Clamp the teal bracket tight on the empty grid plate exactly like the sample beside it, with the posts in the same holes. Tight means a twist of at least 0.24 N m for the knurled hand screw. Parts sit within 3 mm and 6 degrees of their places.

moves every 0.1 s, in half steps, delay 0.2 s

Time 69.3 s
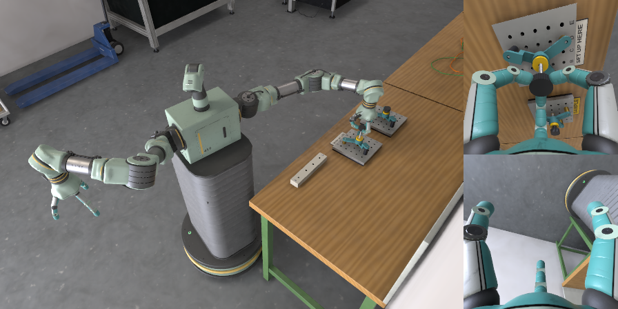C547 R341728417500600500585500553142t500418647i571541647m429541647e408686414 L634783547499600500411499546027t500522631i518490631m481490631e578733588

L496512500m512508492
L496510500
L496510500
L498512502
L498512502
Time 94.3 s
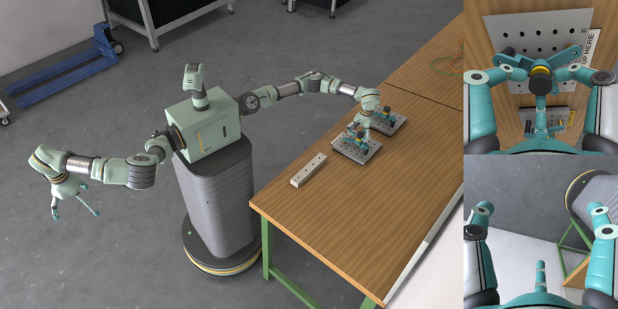C547 R341728417500600500585500553142t500418647i571541647m429541647e408686414 L634794547500600500406500533044t500530632i526485633m474485632e577736589

hold
Lt500494500i492505499m507504500
L496498502500504500500i491506499m509505500
L496498502500510500500t500495500i495503499
L496496502500522500500t500497500i496502500
L496496502500560500500i501500500m499499500
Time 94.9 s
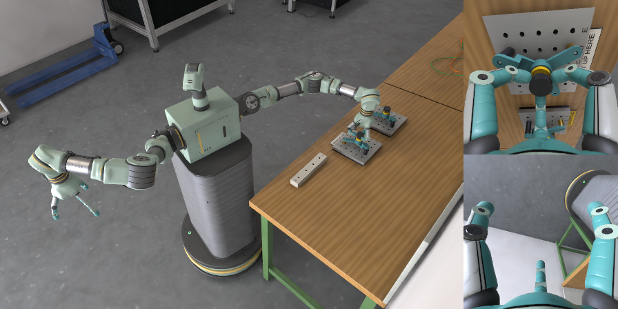C547 R341728417500600500585500553142t500418647i571541647m429541647e408686414 L634794547500600500406500535031t500524632i520489633m480489633e577736589

L496496500500604498500t500500499i495503498m505503498
L496498500500638498500t500494496i488508492m513507492
L496496500500652500500t500492495i485509490m516508490
L496496502500658500500t500491494i485510489m516508489
L496496502500658500500t500490494i484510488m518509488
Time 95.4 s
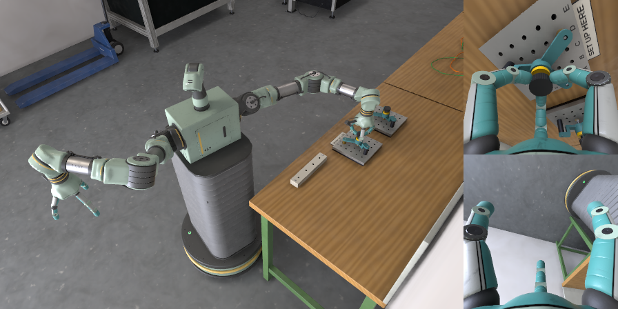C547 R341728417500600500585500553142t500418647i571541647m429541647e408686414 L634794546500600500449500586028t500523632i518489632m481490632e577736589

L496494502500660500500t500489493i482511486m519509486
L496494502500660500500i482511487m519509487
L496494502500660500500
L496494502500660500500
L496494502500658500500
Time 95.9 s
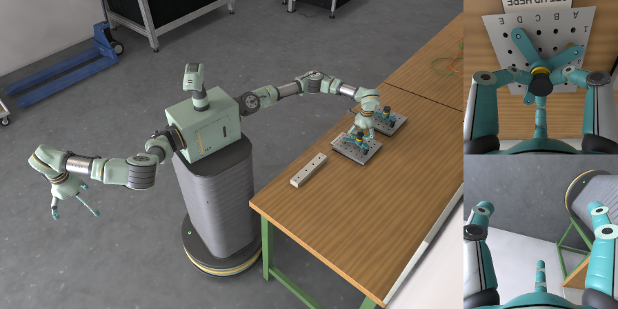C547 R341728417500600500585500553142t500418647i571541647m429541647e408686414 L634795546500600500554500584027t500522631i518490632m482490632e577736589

L496494502500658500500
L498494502498660500500
L498494502498660500500
L498494502498660500500
L498494502500660498500
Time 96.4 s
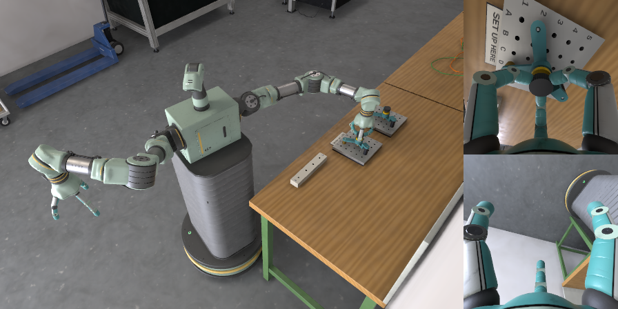C547 R341728417500600500585500553142t500418647i571541647m429541647e408686414 L634795547499600500600501500027t500522631i518490632m482490632e577736589

L498494502500660498500
L498494500500660498500
L498494500500660500500
L496494500500660500500
L496494500500658500500
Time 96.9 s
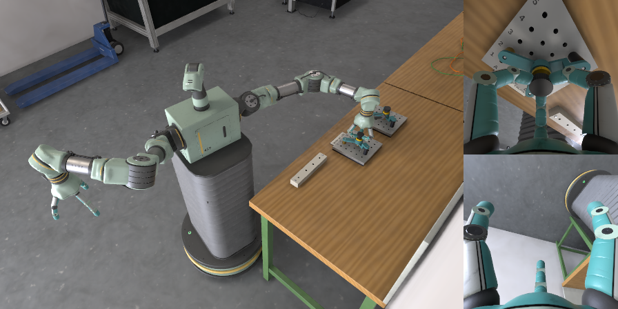C547 R341728417500600500585500553142t500418647i571541647m429541647e408686414 L634795547500600500534500406027t500522631i518490632m482490632e577735589

L496494500498658500500
L496494500498660500500
L496494500500660500500
L496494500500660500500
L496494500500652500500
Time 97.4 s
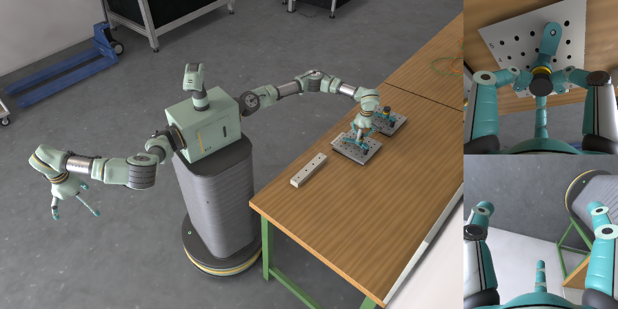C547 R341728417500600500585500553142t500418647i571541647m429541647e408686414 L634795547500600500440500420027t500522631i518490632m482490632e577735589

L496494500500610500500
L496494500500562500500
hold
Lt500493497i486508491m515506491
Lt500494497i487507492m514505492
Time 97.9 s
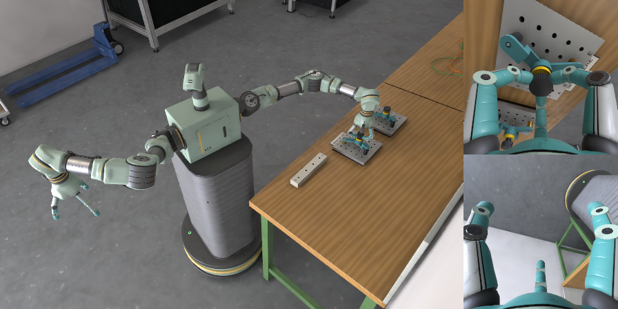C547 R341728417500600500585500553142t500418647i571541647m429541647e408686414 L634795547500600500401500489027t500522631i518490632m482490632e577735589

hold
Lm514506491
Lt500495498i490506494m511505494
L494496501500496500500t500498499i496502498m504502498
L494496501500484500500t500501500i501500500m499500500
L496496500500442500500t500502500i501499500m498499500
L496496500500396500500t500503500i502499500m498499500
L496498500500362500500t500504499i503498499m497499499
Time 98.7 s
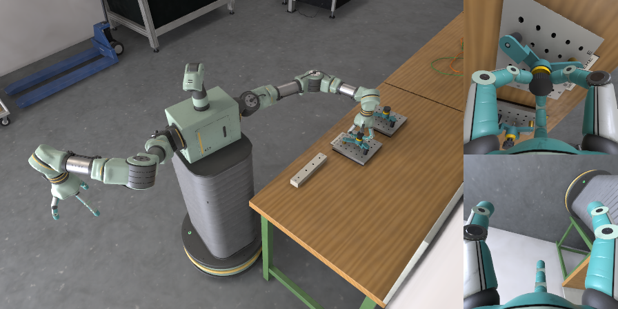C547 R341728417500600500585500553142t500418647i571541647m429541647e408686414 L634794547500600500401500485030t500524632i520489633m480489633e577735589

L496498502500346500500t500505500i505496499m494497499
L498498502500342500500i504497500m495497500
L498496502500340500500t500502501m497498500
L498496500502340500500
L496496500502340500500
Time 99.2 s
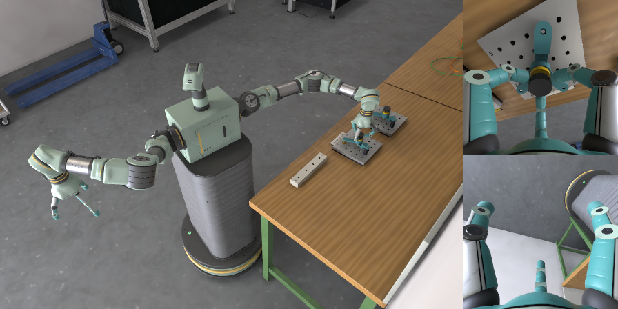C547 R341728417500600500585500553142t500418647i571541647m429541647e408686414 L634794547500600500455500411043t500529632i525486632m475485632e577735589

L496498500502340500500
L496498502500340498500
L498498500500340498500
L498496502500340498500
L498496500500340500500
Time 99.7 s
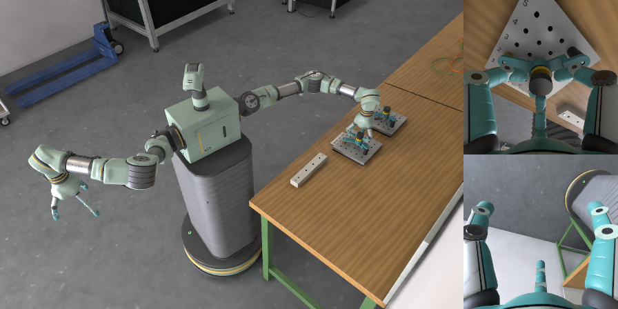C547 R341728417500600500585500553142t500418647i571541647m429541647e408686414 L634795547500600500560500420043t500530632i526485632m474485632e577736589

L496496502500340500500
L496498500500340500500
L496498500500340500500
L498496500500340500500
L496498502500340500500
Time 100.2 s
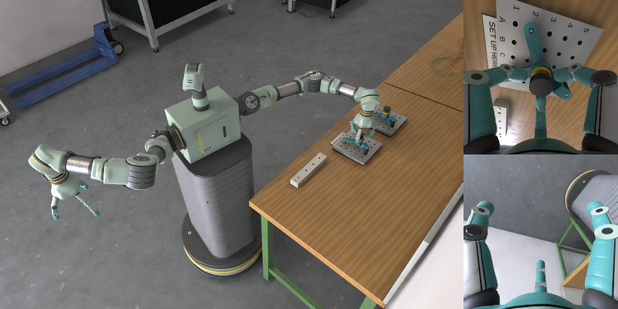C547 R341728417500600500585500553142t500418647i571541647m429541647e408686414 L634794547500600500600500508043t500530632i526485632m474485632e577736589

L496496502500340500500
L496498502500340500500
L496496500500340500500
L498496500500340500500
L496498500500340500500e502502498
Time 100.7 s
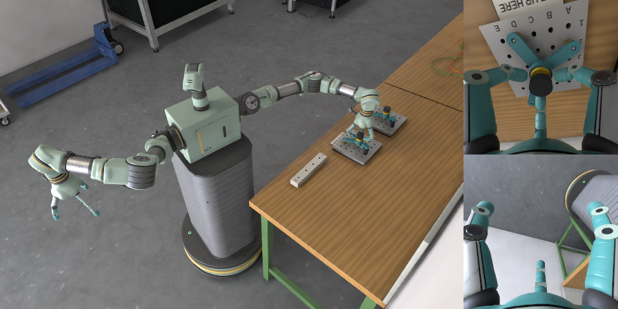C547 R341728417500600500585500553142t500418647i571541647m429541647e408686414 L634794547500600500526500597043t500530632i526485632m474485632e577736589

L498498502500340500500
L496498502500340500500
L496496502500348500500
L496498500500388500500
hold
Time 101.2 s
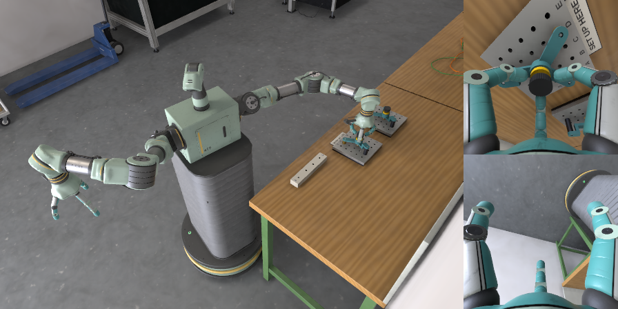C547 R341728417500600500585500553142t500418647i571541647m429541647e408686414 L634794547500600500425500566043t500530632i526485632m474485632e577737589

L498496500500476500500
hold
hold
hold
L496498502500502498500t500498500i496502500m504502500
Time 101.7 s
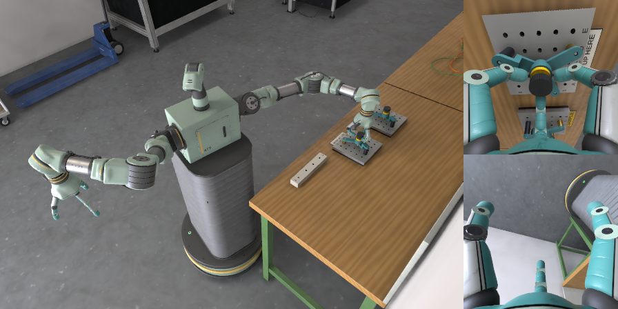C547 R341728417500600500585500553142t500418647i571541647m429541647e408686414 L634794547500600500405500533043t500530632i526485632m474485632e577737589

L496498502500506498500
L496498502500510500500t500495500i496502500
L496498502500520500500t500495500i496503500m504502500
L496498500500554500500i496503500m504502500
L496496500500592500500t500497500i496503500m504502500
L496496500500620500500t500497500i501500500m500500501
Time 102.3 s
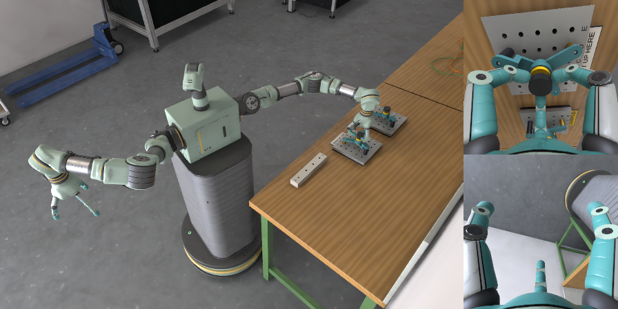C547 R341728417500600500585500553142t500418647i571541647m429541647e408686414 L634795547500600500408500539033t500524632i521488633m479488632e577737589

L496496502500632500500t500499499i496503498m504502498
L496498502500638500500t500494495i488507492m512506492
L496498500500640500500t500489492i482511486m518510486
L496496500500640500500t500488492i481511485m519510486
L496494502500638500500t500489494i482511487
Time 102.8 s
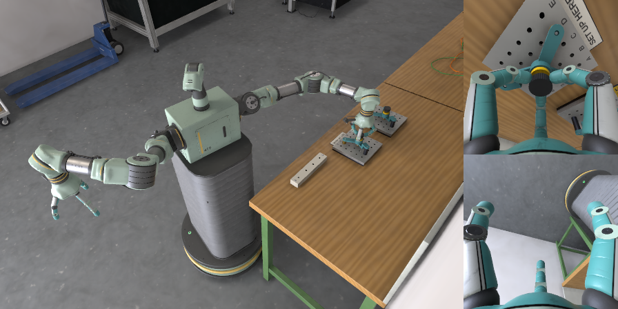C547 R341728417500600500585500553142t500418647i571541647m429541647e408686414 L634795547500600500467500595028t500522631i519489632m481489632e577736589

L496494502500638500500m518509488
L496494502500638500500
L496494502498638500500
L498494502498638500500
L498494502498640500500
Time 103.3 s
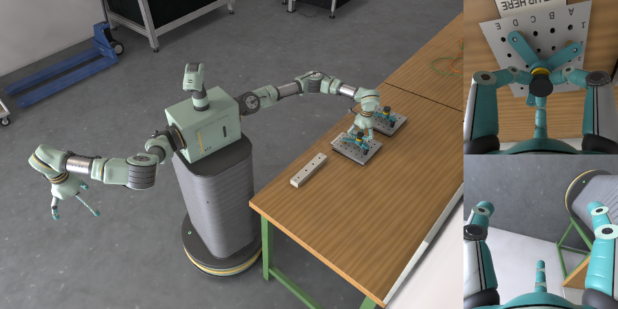C547 R341728417500600500585500553142t500418647i571541647m429541647e408686414 L634795547500600501559500581027t500522631i518490631m481490631e577736589

L498494500500640498500
L496494500500640498500
L496494500500638498500
L496494500500638500500
L496494500500636500500
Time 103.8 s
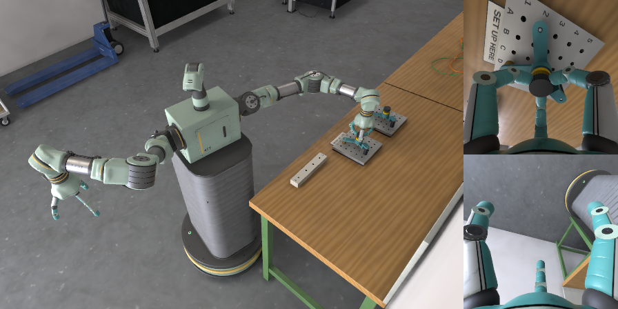C547 R341728417500600500585500553142t500418647i571541647m429541647e408686414 L634795547500600500600500506027t500522631i518489632m481490631e577736589

L496494500500616500500
L496494500500594500500
L496494500500576500500
L496494500500566500500i484512488m520507488
L494494501500552500500
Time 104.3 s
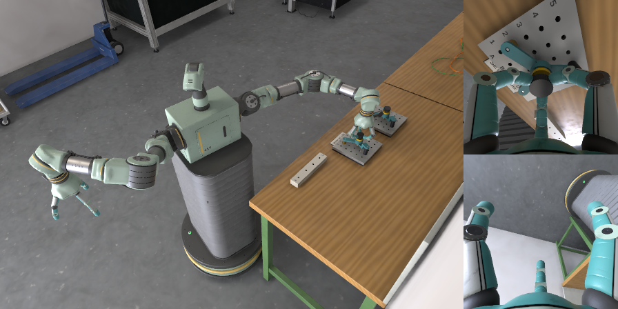C547 R341728417500600500585500553142t500418647i571541647m429541647e408686414 L634795547500600500570500428027t500522631i517488631m480491631e577736589

L494494501500538500500i485513488m521505487
L494494501500528500500
L494494501500524500500
L496496500500496500500i486515487m522504486
hold
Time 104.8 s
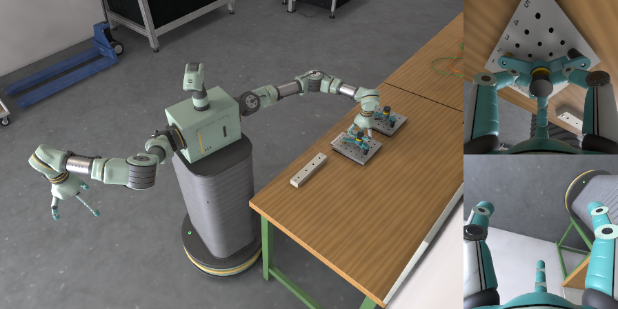C547 R341728417500600500585500553142t500418647i571541647m429541647e408686414 L634795547500600500541500409027t500522631i516487632m479492632e577736589

hold
hold
hold
L496494500t500492496i490509493m514505492
Lt500498499i497503499m504501499
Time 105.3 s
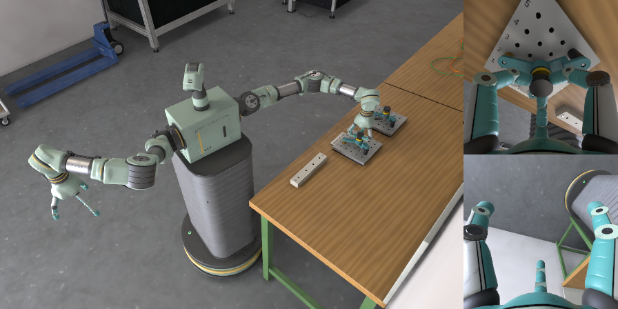C547 R341728417500600500585500553142t500418647i571541647m429541647e408686414 L634795547500600500544500410027t500522631i517488632m480491632e577736589

L496492500t500501500i501500500m499500500
L496492500t500502500i502499500m499499500
L496492500t500503499i503499499m498498499
L496492502t500505500i505498499m497497499
L496492502t500510504i514494506m489492507
L496490502t500514512i519490514m487491513
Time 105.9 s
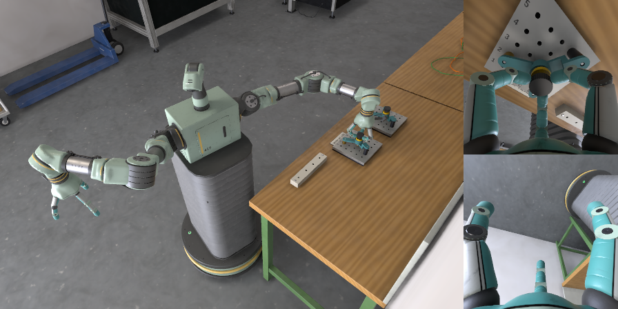C547 R341728417500600500585500553142t500418647i571541647m429541647e408686414 L634794547500600500543500410034t500525631i520486632m477490632e577736589

L498480502t500516514i515493513m490492511
L498466502m492494508
L498442500
L494418501t500502501
L486392501
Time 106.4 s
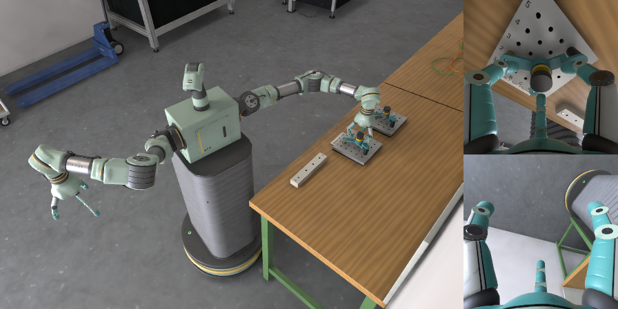C547 R341728417500600500585500553142t500418647i571541647m429541647e408686414 L634791547500600500543500410073t500544646i539477646m462478646e577735589

L472374500
L444376501
L412392502
L386422504
L372452507
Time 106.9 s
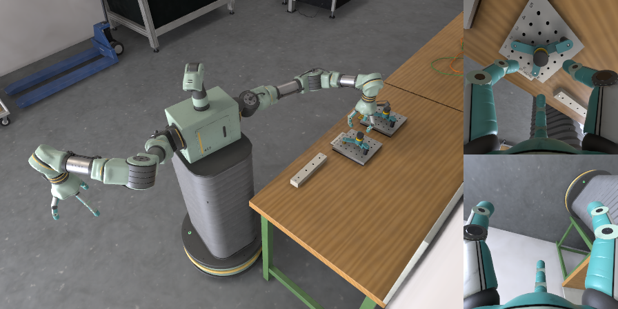C547 R341728417500600500585500553142t500418647i571541647m429541647e408686414 L631772547500600500543500410075t500546647i539477646m460478647e577732589

L384476506
L408488504
L444496503
L472498500
hold
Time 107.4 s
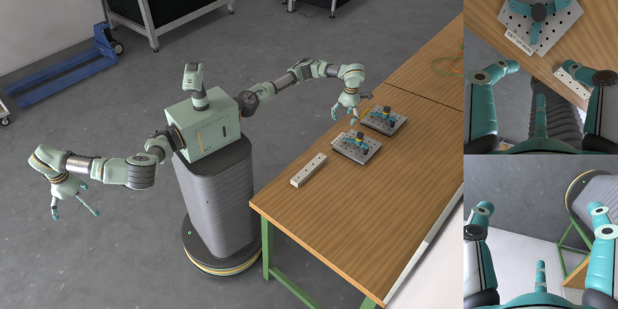C547 R340728417500600500585500553142t500418647i571541647m429541647e408686414 L609761547501600500543500410075t500546647i539477646m460478647e570725601

hold
hold
hold
hold
hold
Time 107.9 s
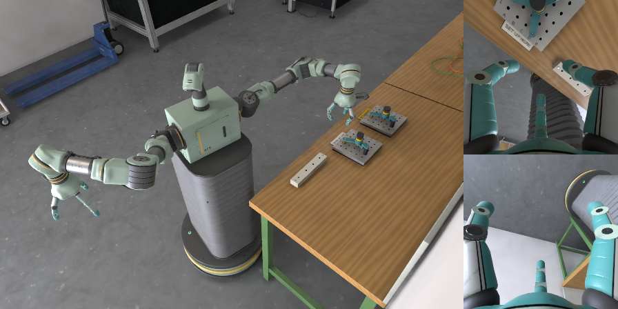C547 R341728417500600500585500553142t500418647i571541647m429541647e408686414 L606761547500600500543500410075t500546647i539477646m460478647e569724603

hold
hold
hold
hold
hold
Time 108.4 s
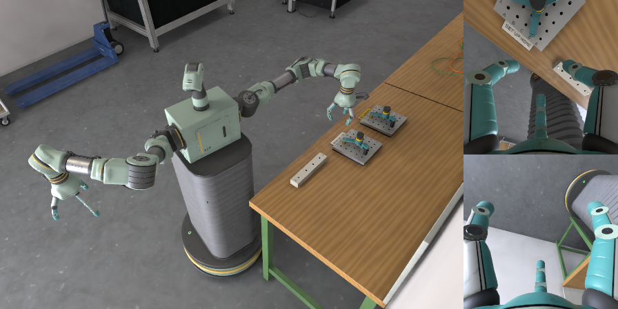C547 R341728417500600500585500553142t500418647i571541647m429541647e408686414 L606761547500600500543500410075t500546647i539477646m460478647e569724603

done
